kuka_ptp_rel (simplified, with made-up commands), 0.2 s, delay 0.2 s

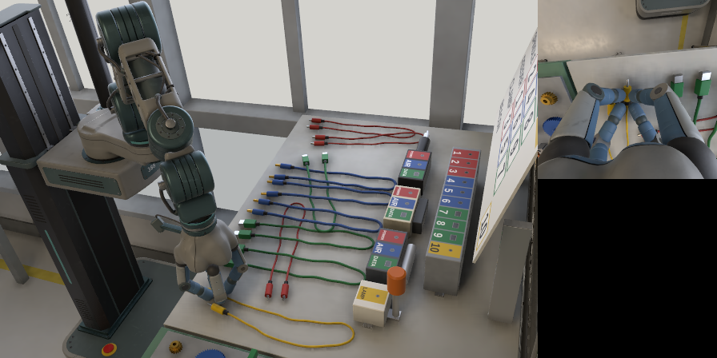R joints 15 29 30 101 0 49 -84, 512 -323 880, 1 0 -100, 76 64 0, 15, tips 0 -17 157, 16 0 156, 0 17 156, -17 0 157. Torso joints 582. Base. Camera 953 -899 1634, -37 72 -59, 92 38 -12

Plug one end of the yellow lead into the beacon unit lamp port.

PTP_REL {A1 -1.94, A2 5.32, A3 -2.16, A4 3.57, A5 -0.10, A6 -1.48, A7 -5.21}
GRIP(15.2)
